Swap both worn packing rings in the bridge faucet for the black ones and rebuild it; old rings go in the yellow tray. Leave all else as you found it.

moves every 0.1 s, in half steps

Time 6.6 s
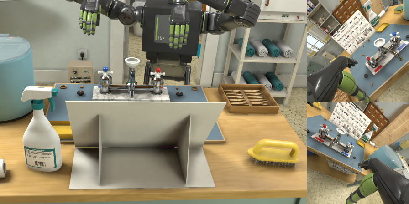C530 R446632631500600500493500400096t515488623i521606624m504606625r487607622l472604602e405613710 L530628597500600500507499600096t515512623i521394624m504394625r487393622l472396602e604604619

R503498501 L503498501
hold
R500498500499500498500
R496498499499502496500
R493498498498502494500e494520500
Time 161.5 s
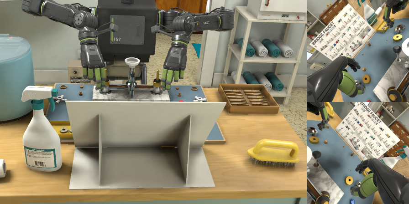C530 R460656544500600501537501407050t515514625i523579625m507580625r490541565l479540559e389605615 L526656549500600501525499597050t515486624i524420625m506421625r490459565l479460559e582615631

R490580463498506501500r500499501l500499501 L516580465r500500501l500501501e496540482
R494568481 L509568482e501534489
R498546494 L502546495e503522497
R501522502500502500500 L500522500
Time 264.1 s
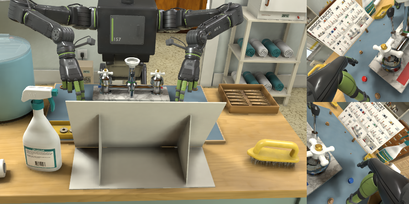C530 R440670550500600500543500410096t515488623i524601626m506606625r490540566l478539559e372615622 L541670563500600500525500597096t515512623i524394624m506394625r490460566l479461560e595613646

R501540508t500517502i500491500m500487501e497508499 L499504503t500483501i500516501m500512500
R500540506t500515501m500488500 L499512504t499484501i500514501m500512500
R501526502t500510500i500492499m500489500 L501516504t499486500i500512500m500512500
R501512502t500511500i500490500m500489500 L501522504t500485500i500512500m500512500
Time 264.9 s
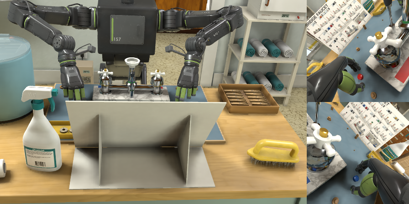C530 R441678551500600500543500410046t515518625i523579626m506579626r490540566l478539559e372617622 L541678564500600500525500597042t515480624i524424626m506421625r490460566l479461560e595616645

Rt501512497i500494499m500493498r500501498l501500499 Lt500498500i500503500m500505500
Rt500502499i500497499m500497499r500501500l501500500 Lm500501500
Rt501515497i499489499m500490498r500500498l500500499 Lt501487498i499507499m500506499r500500498l500500498
Rt500497501i500497500m501499501r500500501l500500501 Lt500497499i500503499m500502499r499500500l500501500
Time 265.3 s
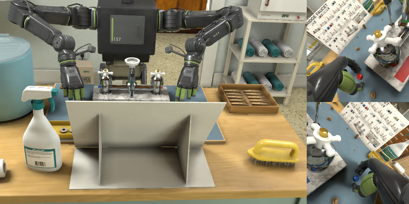C530 R441678551500600500543500410031t515526623i523572625m506571624r490541566l479539559e372617622 L541678564500600500525500597033t515476624i523429625m506428625r490460566l479461559e596616645

Rt500505500i500498500m500498500r500500499l500500499 Lt500497500i500506500m500505500
R501500502t499497502i501499501m500499502r500500501l500500501 L501500502t500493501i501510501m500510501r500500501l500500501
Rt500508501i501491501m500489501 Lt500492501m500510501
R501500502t500508501i500490501 Lt500492500i500506500m500507500
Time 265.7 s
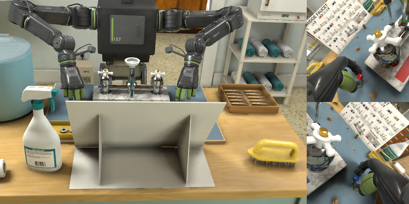C530 R441678551500600500543500410026t515528624i524569625m506569625r490540565l479539559e372617622 L541678564500600500525500597019t515470624i524437626m506435626r490460566l479461560e596616645

Rt500504500i500496500m500497499 Li500504499m500505500
Rt501516495i498492497m500492496r500500498l501500499 Lt500492497i499507498m500505498r500500499l500500499
Rt503527488i498487494m499487493r500500497l501500497 Lt501485494i498510496m500508496r500500497l500500497
Rt504532485i498484494m499483493 Li498509497l501500497
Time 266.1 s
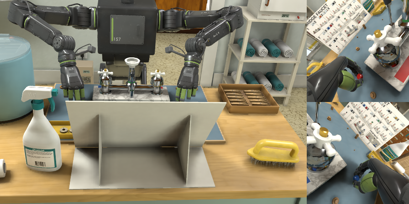C530 R441678551500600500543500410010t516535624i523560625m506561624r490540564l479539558e372617622 L541678564500600500525500597011t515466624i524441626m506440625r490460565l479461559e596616645

Rt503527488i498487495m499486494r500500497 Lt502484494r500500497
Rt501519493i498491497m500489496r500500497l500500498 Lt502479492i498510496m499510495r500500497l501499498
R501496502t501518493i498492497l500500498 Lt503477491i498512496m499511495l501500498
R501492502t500515495i498493498m500491497r500500497l500501498 L500494500r500500497l500500498
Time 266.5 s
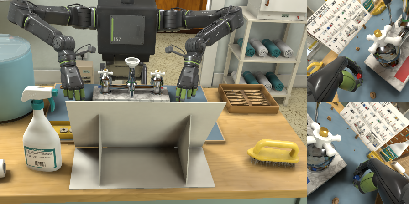C530 R441678551500600500543500410009t516536623i524560624m506561625r491540561l479539555e372617622 L541678564500600500525500597009t515465623i524442625m506440625r490460561l479460555e596616645

R501488502t500514495i499494498r500500497l500501498 L498488501i497512496r500500497l500500498
R499478503t500514495m500492496l500501498 L499478503l500500498
R499470503r500501497l500501498 L499468503t502480493i497510496m500510496r500499497l500499498
R501458502t500514495l500501498 L501458502t502481493m500509496l500499498e496480506
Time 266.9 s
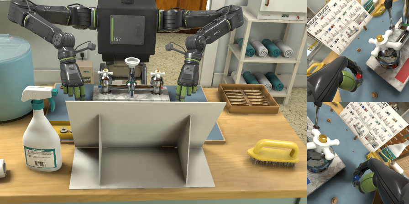C530 R441675551500600500543500410010t516536624i524560625m506561625r491540558l479541553e372616622 L541676564500600500525500597009t515465623i524442626m505440625r491460559l479460553e596615646

R501448502t500515495 L499448503t502482493i498510496
R504440505500494500500t500516494r499501499l500501499 L495434504500508500500t502483494i498509496m500508496r499499499l500499499
R507432508500488500500i498493498m499491497 L487420506500516500500t501484495i498509497m500508497
R520424516500484500500r499502499 L469412515499524498500r499498499l500499499
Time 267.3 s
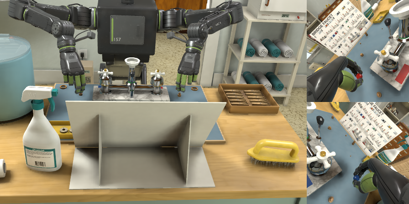C530 R441664552500600500546500411010t516536624i524560625m506561625r490541556l478542551e372613623 L540664564499600500529500596009t515465623i524442625m505440625r490459557l478459551e595610647

R532422527500480500500e513468502 L448410522499532498500t501484494e484470495
R546428537500476500500 L429424528500536500500e476470487
R555438544500476500500 L418444532500536500500t502485495i498508497m500507497e473474482
R564456550500476500500 L428470529500530500500t502486495r500499500
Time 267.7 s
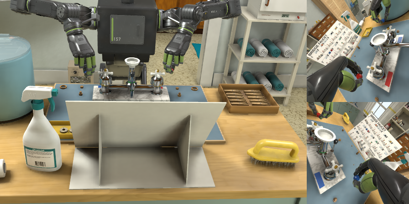C530 R451647559500600500561500420010t515536623i523560625m505561625r490543556l478542551e375606624 L525646569500600500553500585009t515465624i524442626m505440625r490458556l478458551e590604645

R564470550500478500500 L446488521500520500500
R552486541500482500500 L472500512501510502500
R538498529500486500500t500515495 L491500505
R520502516 Lt501484495
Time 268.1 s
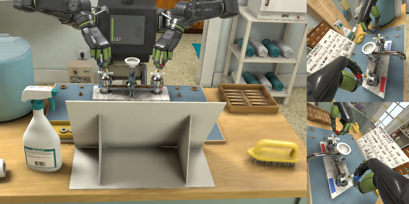C530 R461644567499600500570500429010t515536623i523560625m505561625r490543556l478542551e379604622 L518644572500600500561500579010t515465624i524442625m505440625r490457556l478458551e588604643

L499498503500500500500
Lt501484494i498509497m500508496
hold
hold
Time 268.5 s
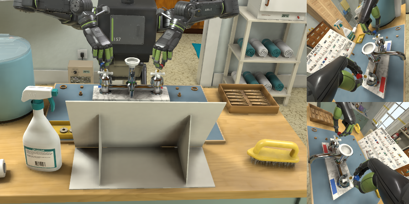C530 R462644568500600500572500430010t515536624i523560625m505561625r490543556l478542551e379604622 L518644572500600500561500579009t515465624i524442626m505440625r490457556l478458551e588604643

hold
R505500509 L495502510
R510502516 L489504517t502483494
R508506518 L489506518
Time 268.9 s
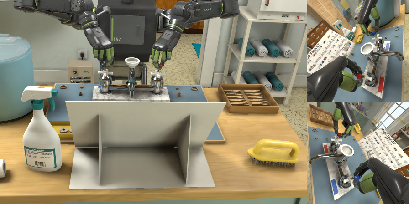C530 R463645569500600500572500430010t515536624i523560625m505561625r490543556l478542551e379604622 L517645573500600500561500579009t515465623i524442626m505440625r490457556l478458551e588603643

R507508514 L492506513
R504508507 L498506505
R502508499 L499506498
R498508494 L501508496
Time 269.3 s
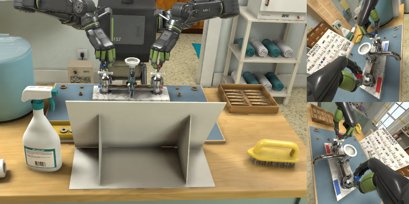C530 R465647571500600500571500430010t515536624i523560625m505561625r490543556l478542551e379604622 L516647575500600500561500579009t515465623i524442626m505440625r490457556l478458551e588604643

R498506494t500514495i499494498m501492496 L499508496
R500506500 L500508500
R501508504 L501508502
R499510504 L501508504
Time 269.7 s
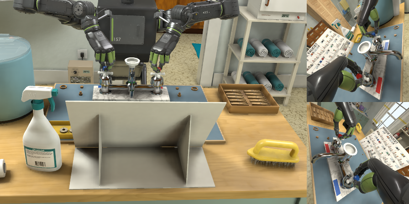C530 R464649570500600500571500430010t515535624i524560625m507561625r490543556l478542551e379605621 L516649574500600500561500579009t515465623i524442626m505440625r490457556l478458551e589605642

R499510503e499498503 L499508503
R499508503 L499508503
R499510503t501518493i499493497m499491496 L501508502
Rt502521492i498491497m499489496 L501508502
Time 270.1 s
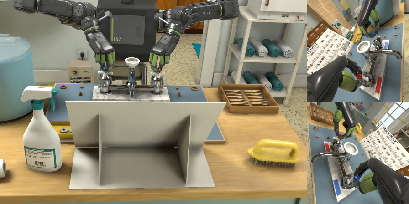C530 R464650570500600499571499430010t515535624i524560625m507561624r490543556l478542551e379605622 L516650574500600499561501579009t515465623i524442625m505440624r490457556l478458551e589605642

Rt503524489i498490496m499488495 Lt502482493i498510496
Rt503526488i498489496m499488495
Rm499487495 L501508502t502481493
Lm500508497
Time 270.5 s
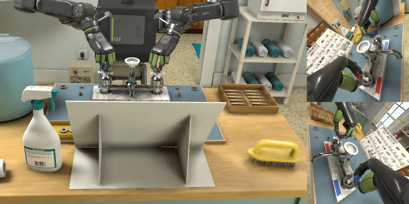C530 R465650570500600499571499430008t515537623i524559624m505560623r490543556l478542551e379605621 L516650574499600499561501579008t515465623i524443625m505441624r490457556l478458551e589605642

Rt503526488i498488495 Lt502480492i497510496
Rm500488496
R498506501t502524489i498490496m500489496 L501506502
R498502501t502523490 L501502502
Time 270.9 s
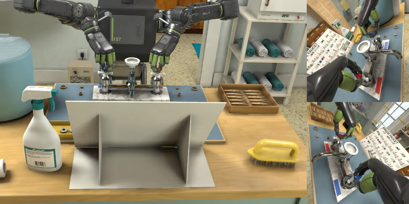C530 R465650570500600499572499430008t515537623i524559624m505561624r490543556l478542551e379605621 L516650574499600499561501579009t515465623i524442625m505441624r490457556l478458551e589605642

R498498501m501489497 L501498502
R499494503m500489496 L501494502
R501492502m500488496 L501492502
Rm500489496
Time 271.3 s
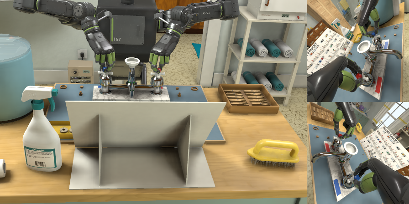C530 R464650570500600500571500430008t515537623i524559624m506561624r490543556l478542551e379605621 L516650574500600500561500579009t515465623i524442625m505440625r490457556l478458551e589605642

Lt502481493
Rt502521491m500488495
hold
R499498503t502520492i497491497 Lt502482493
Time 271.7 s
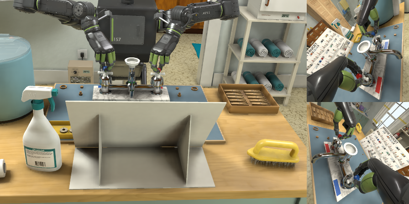C530 R465649570500600500571500430008t515537623i524559624m507561625r490543556l478542551e379605622 L516650574500600500561500579009t515465623i524442625m505440625r490457556l478458551e589605642

Rm499488495
Lt502483494
R499498504t502519492
Rm500489495
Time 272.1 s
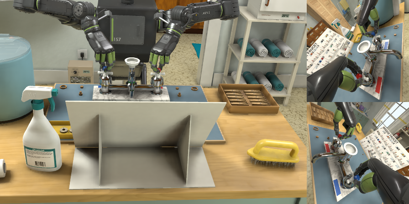C530 R464649570500600500571500430009t515537623i523560625m506561625r490543556l478542551e379605622 L516650574500600500561500579009t515465623i524442625m505440625r490457556l478458551e589605642

hold
R499498503t502520492i499489496m500488495
Rt502521491m500488494
hold
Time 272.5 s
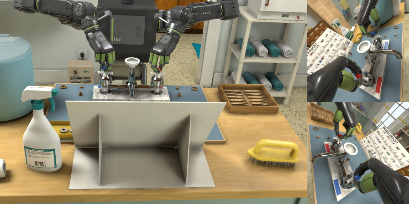C530 R464649570500600500571500430009t515537623i524560625m506561625r490543556l478542551e379605622 L516650574500600500561500579009t515465623i524442625m505440625r490457556l478458551e589605642

R499494503
R499488503 L499498503e498494501
hold
R501500502
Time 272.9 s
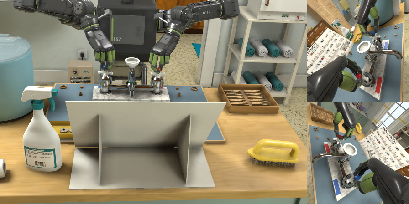C530 R464648570500600500571500430008t515537623i524560625m506561625r490543556l478542551e379604622 L516650574500600500561500579009t515465623i524442625m505440625r490457556l478458551e589604643

R501510502
R501516502
R499516503
R499512503
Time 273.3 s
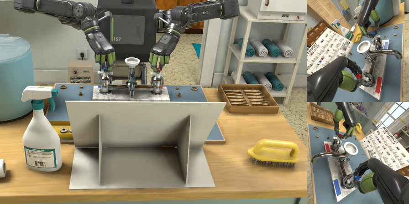C530 R465650570500600499571500430008t516537623i524559624m506560624r490543556l478542551e379605621 L516650574500600500561500579009t515465623i524442625m505440625r490457556l478458551e589604643

R499512503t501522490i497489496
Rt501524490i497488496
R497512503t502525489i497488495m500488496
Rm500489496
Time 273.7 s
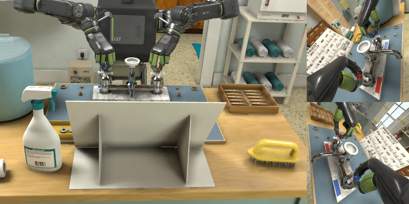C530 R465650570500600499571499430008t515536623i523559624m506560623r490543556l478542551e379605621 L516650574500600500561500579009t515465623i524442625m505440625r490457556l478458551e588604643

hold
Rm499490497
R498508505i498489496
R498502505
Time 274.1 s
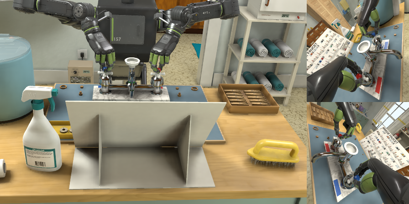C530 R465650570500600499571499430008t515536623i523559624m506560624r490543556l478542551e378605621 L516650574500600500561500579009t515465623i524442625m505440625r490457556l478458551e588604643

R497496503
R499494503t501524489
R499494503
Rt501522491m500488495
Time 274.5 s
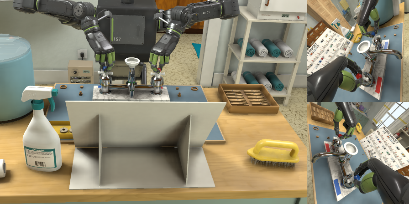C530 R464649570500600500571500430008t514538623i524560625m505562625r490543556l478542551e379605621 L516650574500600500561500579009t515465623i524442625m505440625r490457556l478458551e588604643

Rt502521491m500487494
Rt502520491
Rt502520492i498489496
Rt501510496i499495498m500494497
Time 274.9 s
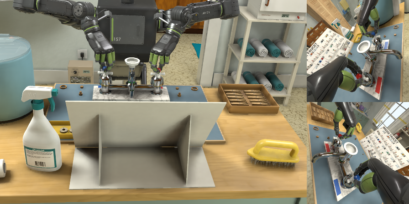C530 R464649570500600500571500430008t514537623i524559625m505561625r490543556l478542551e379605621 L516650574500600500561500579009t515465623i524442625m505440625r490457556l478458551e588604643

R499500503t500501500i500500501m500500501
Rt500498500i500502500m500502500
R501496502t500496500i500504500m500504500
Rt500493500i500507500m500507500r500499502l500499501
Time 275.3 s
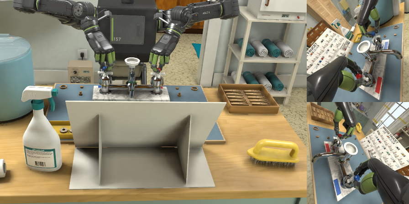C530 R464649570500600500571500430015t514534623i524563625m505565625r490543556l478542551e379605621 L516650574500600500561500579009t515465623i524442625m505440625r490457556l478458551e588604643

R501496502t501491501i500508500m501507500r501497503l501498505
Rt501493501i500504500m501503500r500498506l500499503
Ri500501500m501500500r500499504l501498505
Rm500498500l500499504
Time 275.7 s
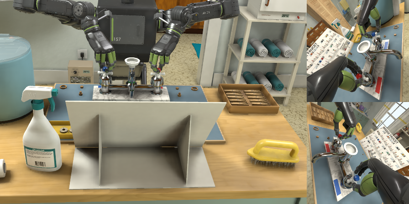C530 R464649570500600500571500430028t515526624i524568625m506569625r490540561l478540555e379605621 L516650574500600500561500579009t515465623i524442625m505440625r490457556l478458551e588604643

R499496503t500505500i500490500m500489500r500500505l501499505
Rt500508500i500492500m500492500
R499496503t501509498i499497499m500497498r500500503l501500501
Rt502520494i498494497m500493496r500501498l500500497
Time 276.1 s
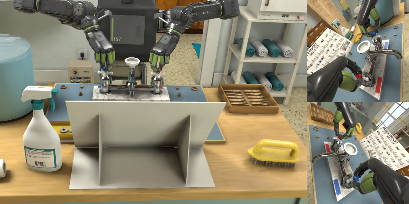C530 R464649570500600500571500430014t515533623i523562625m506563625r490540565l479539560e379605622 L516650574500600500561500579009t515465623i524442625m505440625r490457556l478458551e589604643

Rt503527489i498489496m499488494r500500497l501500497
Rt502524490i499488496r500500497
Rt502523490i498487495m499487494r500500497l501501498
Rt502523490i498486495m500486494l500500498
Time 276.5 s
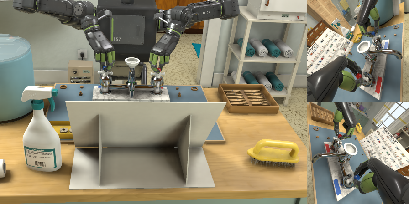C530 R464649570500600500571500430009t516537622i523560624m505561624r490541562l479540556e379605622 L516650574500600500561500579009t515465623i524442625m505440625r490457556l478458551e588604643

Rt501523490m500485494r500500497l500500498
Rt502525489i498486495r500500497l500500498
R501500502t502526488l500501498
R501506502r500501497l500501498
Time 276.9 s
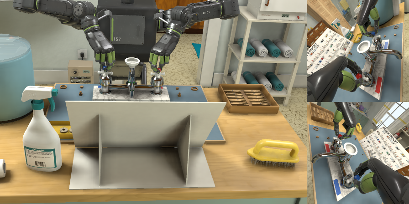C530 R464649570500600500571500430008t516537623i524559624m506561625r490541559l479540553e379605622 L516650574500600500561500579009t515465623i524442625m505440625r490457556l478458551e588604643

R501510502t501525488l500501498 Lt501482494i498510497
R499508503
R499508503t501524490i498488496m500487494r499501499l500501498
R499508503
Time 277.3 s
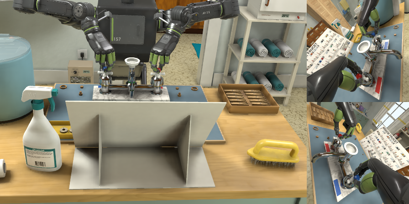C530 R464650570500600499571499430008t516537623i524559624m506560624r490542557l478541551e379605621 L516650574500600500561500579009t514465624i524442626m505440625r490457556l478458551e588604643

Lt501484494i498509496m501508497
Rt501524490i497489496m499488495r500501499 Lt501485494m501507497
Rt501523490i497490496m499489495 Lt501485495i498508497
Rm499490496 Lm500506498
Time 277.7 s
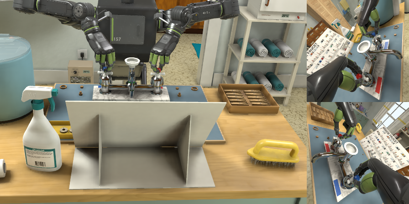C530 R465650570500600499571499430008t516536623i523559624m505560624r490543556l478542551e379605621 L516650574500600500561500579010t514466624i524442625m507440625r490457556l478458551e588604643

Rt501522491i498490496m500490496r500501500 Lt502484494m499507497
Rt501523490 Lt502483494
Lt502484494m500508497
hold
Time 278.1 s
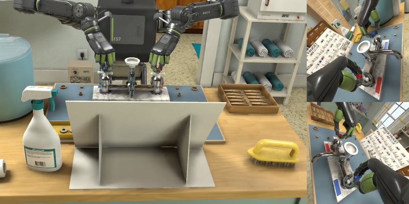C530 R465650570500600499571499430009t516536623i523559624m506560624r490543556l478542551e379606621 L516650574500600500561500579010t514465624i523442625m506440625r490457556l478458551e588604643

L501498502
hold
R497502503t501524490i498489496m500489496
R497498503
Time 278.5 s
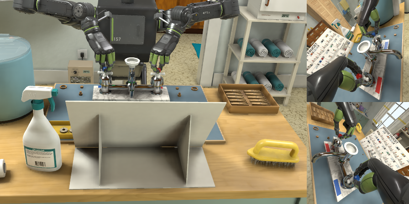C530 R464650570500600499571499430009t516536623i523559624m506561624r490543556l478542551e379605621 L516650574500600500561500579009t515465624i523442625m507440625r490457556l478458551e589604643

R499494503
R499492503
Rt500523490
hold
Rt500521491
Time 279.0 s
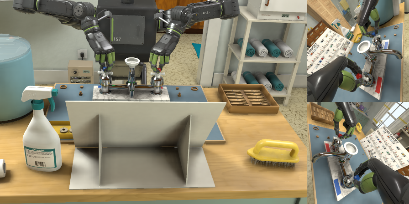C530 R464650570500600500571500430009t515536623i523560625m506561625r490543556l478542551e379605621 L516650574500600500561500579010t515465624i523442625m507440625r490457556l478458551e589604643

hold
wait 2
R501492502t499520492i499489496m500489495
R501490502
hold
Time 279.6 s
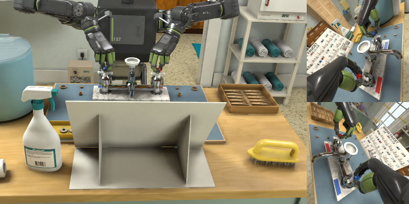C530 R464649570499600500571500430009t515536623i524560625m506562625r490543556l478542551e379605621 L516650574500600500561500579010t515465624i523442625m507440625r490457556l478458551e589604643

Ri498490496
Rt499519492
hold
hold
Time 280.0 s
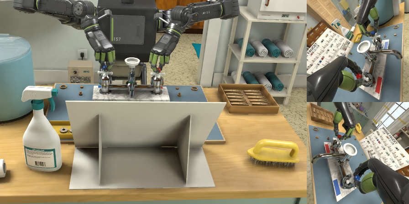C530 R464648570500600499571500430008t512537623i524558624m506562625r490543556l478542551e379605621 L516650574500600500561500579010t515465624i523442625m507440625r490457556l478458551e589604643

R499492503t503520492i498492497m499487494
R499484503t504521492
R501480502
R501480502t504523490i498490496m500484493
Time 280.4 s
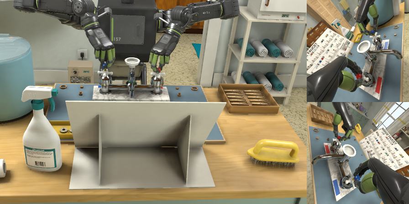C530 R464646570500600500571500430008t513537623i524558624m505562625r490543556l478542551e379604622 L516650574500600500561500579010t515465624i523442625m507440625r490457556l478458551e589604643

hold
R499494503
hold
Rt504522491m500485493
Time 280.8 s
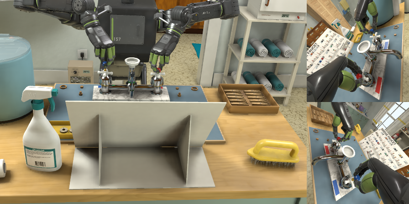C530 R464644570500600500571500430008t513537623i524558624m505562625r490543556l478542551e379604622 L516650574500600500561500579010t515465624i523442625m507440625r490457556l478458551e589604643

hold
hold
R501500502t504521492i498490497
hold
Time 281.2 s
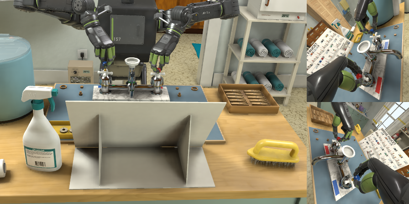C530 R464644570500600500571500430008t514537623i524558624m506561625r490543556l478542551e379604622 L516650574500600500561500579010t515465624i523442625m507440625r490457556l478458551e589604643

R501500502t503520492i498491497m500486494
hold
Rt502519493m500489495
Rt502518493i498492497
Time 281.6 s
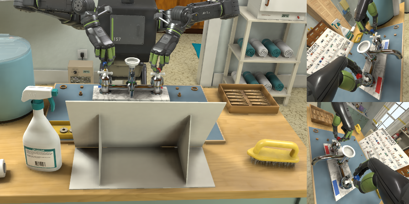C530 R464645570500600500571500430008t515536623i524558625m506561625r490543556l478542551e379604622 L516650574500600500561500579010t515465624i523442625m507440625r490457556l478458551e589604643

Rt501517494
hold
Rt501517494m500490495
Ri498493497
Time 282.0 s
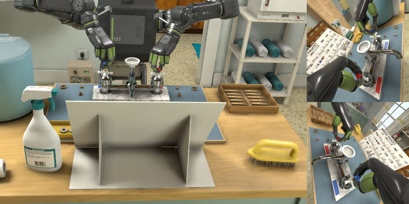C530 R464645570500600500571500430009t515536624i524558625m506561625r490543556l478542551e379604622 L516650574500600500561500579010t515465624i523442625m507440625r490457556l478458551e589604643

hold
hold
Rt502519493i498492497m500489495
hold
hold
